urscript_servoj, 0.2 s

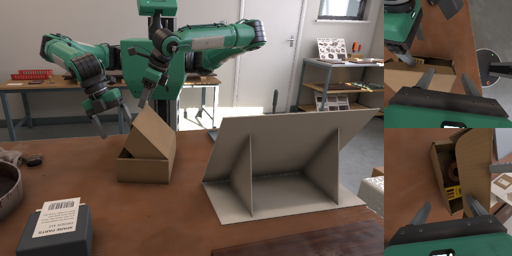R joints 103 11 -105 58 -56 71 40, 734 25 916, -1 38 -92, -3 92 38, 90. L joints 116 32 -109 88 129 -71 -41, 625 88 985, -5 -38 -92, -100 0 5, 70. Torso joints 485. Base. Camera 1516 339 1246, -93 -9 -37, -11 99 2
servoj([1.7976, 0.1859, -1.8320, 1.0189, -0.9739, 1.2344, 0.7046]) # right
rq_move(47) # right
servoj([2.0333, 0.5584, -1.9067, 1.5404, 2.2498, -1.2366, -0.7115]) # left
rq_move(92) # left
set_torso([0.485])
set_base([0.000, 0.000, 0.0000])

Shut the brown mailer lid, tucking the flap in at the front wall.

servoj([1.7858, 0.1943, -1.8274, 1.0294, -0.9698, 1.2260, 0.6960]) # right
rq_move(45) # right
servoj([1.9965, 0.5900, -1.8834, 1.5561, 2.2627, -1.1892, -0.7258]) # left
rq_move(91) # left
set_base([0.000, 0.000, 0.0001])
